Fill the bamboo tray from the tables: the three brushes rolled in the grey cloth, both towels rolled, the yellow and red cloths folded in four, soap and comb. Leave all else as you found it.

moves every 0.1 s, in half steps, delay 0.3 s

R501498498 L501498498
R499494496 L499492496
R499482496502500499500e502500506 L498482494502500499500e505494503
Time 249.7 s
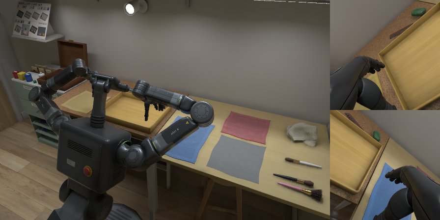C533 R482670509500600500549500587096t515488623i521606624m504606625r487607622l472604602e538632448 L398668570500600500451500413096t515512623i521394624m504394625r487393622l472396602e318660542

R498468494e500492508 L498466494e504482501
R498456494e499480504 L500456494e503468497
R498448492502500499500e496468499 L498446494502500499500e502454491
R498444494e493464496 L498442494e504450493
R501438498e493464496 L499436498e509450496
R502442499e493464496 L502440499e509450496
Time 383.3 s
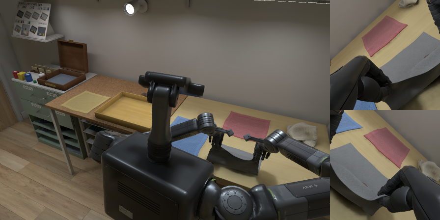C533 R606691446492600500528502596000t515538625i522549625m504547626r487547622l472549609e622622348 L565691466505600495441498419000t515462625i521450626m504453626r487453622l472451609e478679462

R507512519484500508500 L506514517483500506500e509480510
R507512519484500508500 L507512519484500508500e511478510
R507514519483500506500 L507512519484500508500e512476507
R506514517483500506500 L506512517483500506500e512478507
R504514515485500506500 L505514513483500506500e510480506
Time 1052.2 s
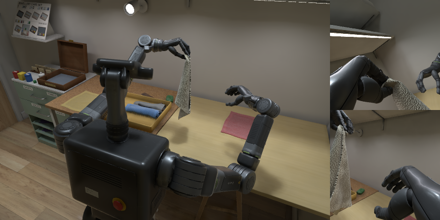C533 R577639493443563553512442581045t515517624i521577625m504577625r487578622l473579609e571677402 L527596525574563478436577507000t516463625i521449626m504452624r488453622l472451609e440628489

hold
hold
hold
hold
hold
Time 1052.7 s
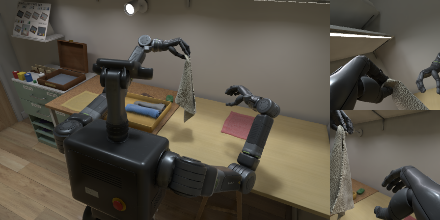C533 R577639493443563553512442581045t515517624i521577625m504577625r487578622l473579609e571677402 L527596525574563478436577507000t516463625i521449626m504452624r488453622l472451609e440628489

hold
hold
hold
hold
hold
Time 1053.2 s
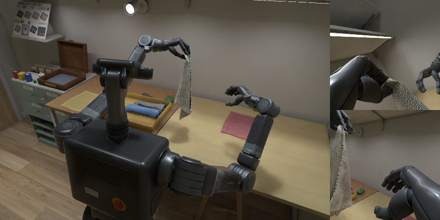C533 R577639493443563553512442581045t515517624i521577625m504577625r487578622l473579609e571677402 L527596525574563478436577507000t516463625i521449626m504452624r488453622l472451609e440628489

hold
hold
hold
hold
hold
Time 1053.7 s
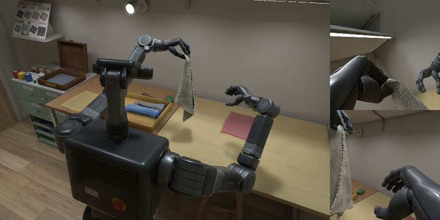C533 R577639493443563553512442581045t515517624i521577625m504577625r487578622l473579609e571677402 L527596525574563478436577507000t516463625i521449626m504452624r488453622l472451609e440628489

hold
hold
hold
hold
hold
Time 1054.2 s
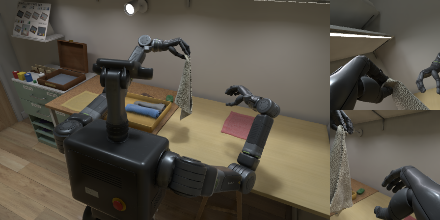C533 R577639493443563553512442581045t515517624i521577625m504577625r487578622l473579609e571677402 L527596525574563478436577507000t516463625i521449626m504452624r488453622l472451609e440628489

hold
hold
hold
hold
hold
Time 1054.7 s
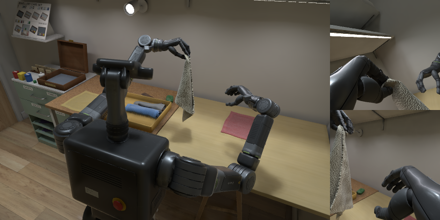C533 R577639493443563553512442581045t515517624i521577625m504577625r487578622l473579609e571677402 L527596525574563478436577507000t516463625i521449626m504452624r488453622l472451609e440628489

hold
hold
hold
hold
hold
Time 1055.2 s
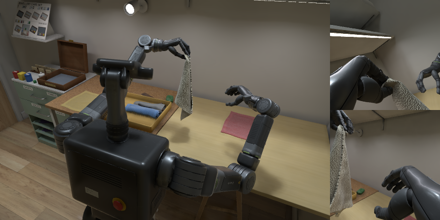C533 R577639493443563553512442581045t515517624i521577625m504577625r487578622l473579609e571677402 L527596525574563478436577507000t516463625i521449626m504452624r488453622l472451609e440628489

hold
hold
hold
hold
hold
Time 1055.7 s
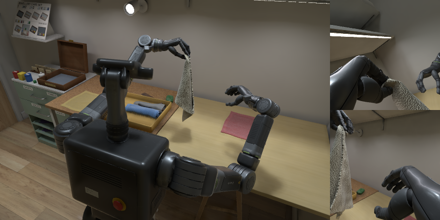C533 R577639493443563553512442581045t515517624i521577625m504577625r487578622l473579609e571677402 L527596525574563478436577507000t516463625i521449626m504452624r488453622l472451609e440628489

hold
hold
hold
hold
hold
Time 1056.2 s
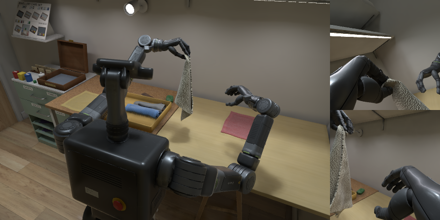C533 R577639493443563553512442581045t515517624i521577625m504577625r487578622l473579609e571677402 L527596525574563478436577507000t516463625i521449626m504452624r488453622l472451609e440628489

hold
hold
hold
hold
hold
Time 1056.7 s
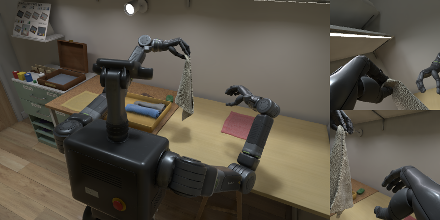C533 R577639493443563553512442581045t515517624i521577625m504577625r487578622l473579609e571677402 L527596525574563478436577507000t516463625i521449626m504452624r488453622l472451609e440628489

hold
hold
hold
hold
hold
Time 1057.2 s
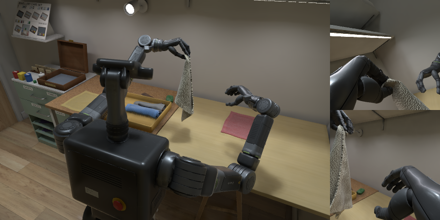C533 R577639493443563553512442581045t515517624i521577625m504577625r487578622l473579609e571677402 L527596525574563478436577507000t516463625i521449626m504452624r488453622l472451609e440628489

hold
hold
R495496495499498502500 L494484493
R489496490497496505500 L493472487
R486496487496496507500 L492464486
R486496487496496507500 L494464485
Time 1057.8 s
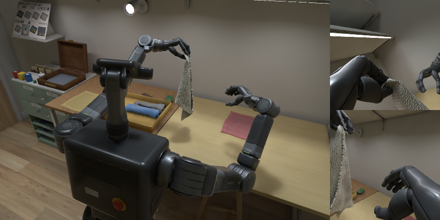C533 R577639493443563553512442581045t515517624i521577625m504577625r487578622l473579609e571677402 L527596525574563478436577507000t516463625i521449626m504452624r488453622l472451609e440628489

R487496489496496507500 L494464485
R487496489496496507500e495504505 L494464485e496476499
R487496489496496507500 L492464486
R487494489496496507500 L492464486
R487494489495496505500 L492464486
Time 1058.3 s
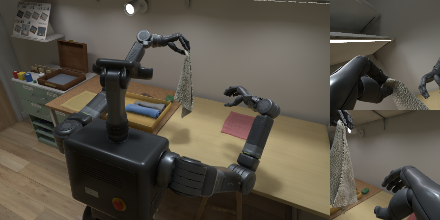C533 R574638490438561549512446583045t515517624i521577625m504577625r487578622l473579609e571677402 L526589522574563478436577507000t516463625i521449626m504452624r488453622l472451609e440624489

R486496487495496505500 L494464485
R486496487496496507500 L494466485
R487494489496496507500 L494466485
R487494489496496507500 L493466487
R487496489496496507500 L492464486
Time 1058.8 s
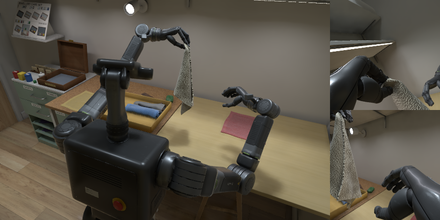C533 R571638487432559544513450586045t515517624i521577625m504577625r487578622l473579609e570678402 L525580519574563478436577507000t516463625i521449626m504452624r488453622l472451609e439618488

R488496487496496507500 L492464486
R487496489496496507500 L494464485
R487494489498496507500 L492464486
R487496489496496507500 L492466486
R487496489496496507500 L492466486
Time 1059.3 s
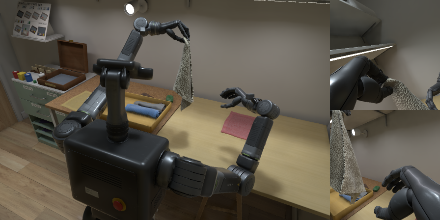C533 R568637485427555540513454588045t515517624i521577625m504577625r487578622l473579609e570679401 L524572516574563478436577507000t516463625i521449626m504452624r488453622l472451609e439612487

R487496489495496505500 L495466487
R490496492 L496476491
R495496495
hold
L496500499
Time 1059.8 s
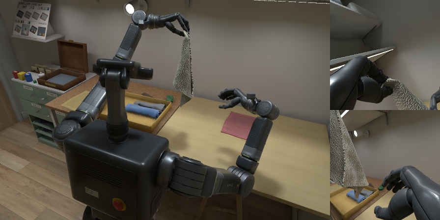C533 R565636482423552536513458590045t515517624i521577625m504577625r487578622l473579609e570680401 L524564513574563478436577507000t516463625i521449626m504452624r488453622l472451609e440606485

hold
hold
hold
hold
hold
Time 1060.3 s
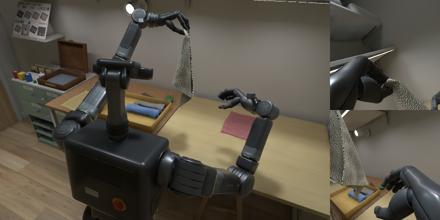C533 R565636482423552536513458590045t515517624i521577625m504577625r487578622l473579609e570680401 L524564513574563478436577507000t516463625i521449626m504452624r488453622l472451609e440606485

hold
hold
hold
hold
hold
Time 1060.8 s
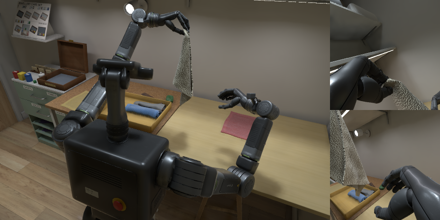C533 R565636482423552536513458590045t515517624i521577625m504577625r487578622l473579609e570680401 L524564513574563478436577507000t516463625i521449626m504452624r488453622l472451609e440606485

hold
hold
hold
hold
hold
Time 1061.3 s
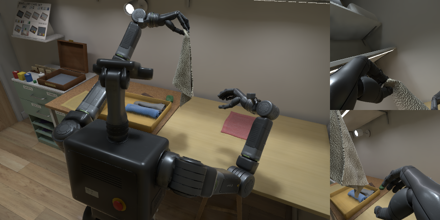C533 R565636482423552536513458590045t515517624i521577625m504577625r487578622l473579609e570680401 L524564513574563478436577507000t516463625i521449626m504452624r488453622l472451609e440606485

hold
hold
hold
hold
hold
